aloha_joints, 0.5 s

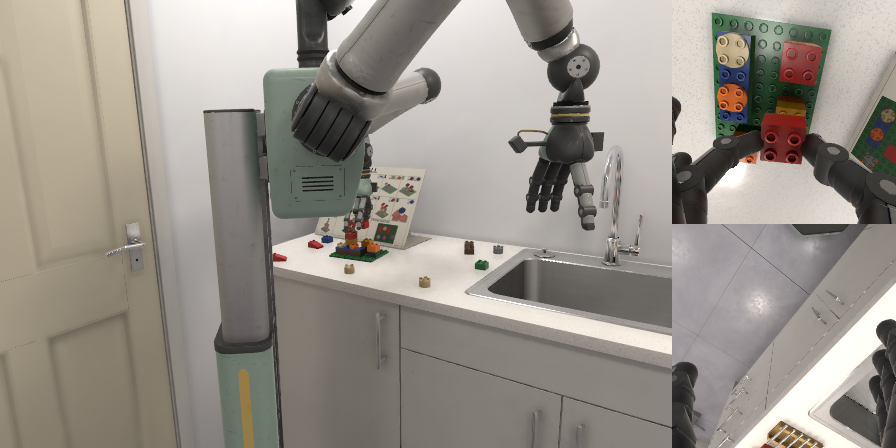R joints -33 145 40 120 -59 33 73, 463 -232 293, 0 0 -100, 0 100 0, 126, tips 0 -75 145, 23 74 147, 0 74 147, -23 74 147. L joints 106 23 104 116 67 6 9, 217 594 112, 0 -3 -100, 55 84 -3, 25, tips 0 21 144, 23 -80 145, 0 -22 146, -23 -79 145. Torso joints 855. Base. Camera 24 -1033 468, 6 97 -22, 100 -7 -3
[1.849, 0.394, 1.819, 2.026, 1.165, 0.102, 0.160, 0.20, 0.000, 0.021, 0.144, 0.023, -0.080, 0.145, 0.000, -0.022, 0.146, -0.023, -0.079, 0.145, -0.569, 2.523, 0.699, 2.094, -1.035, 0.576, 1.281, 1.00, 0.000, -0.075, 0.145, 0.023, 0.074, 0.147, 0.000, 0.074, 0.147, -0.023, 0.074, 0.147, 0.855, 0.000, 0.000, 0.000]

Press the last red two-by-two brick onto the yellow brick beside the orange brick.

[1.807, 0.379, 1.890, 1.994, 1.135, 0.063, 0.175, 0.08, 0.000, -0.006, 0.131, 0.023, -0.079, 0.145, 0.000, 0.018, 0.124, -0.023, -0.078, 0.145, -0.568, 2.522, 0.699, 2.095, -1.035, 0.576, 1.280, 1.00, 0.000, -0.075, 0.145, 0.023, 0.074, 0.147, 0.000, 0.074, 0.147, -0.023, 0.074, 0.147, 0.855, 0.000, 0.000, 0.000]
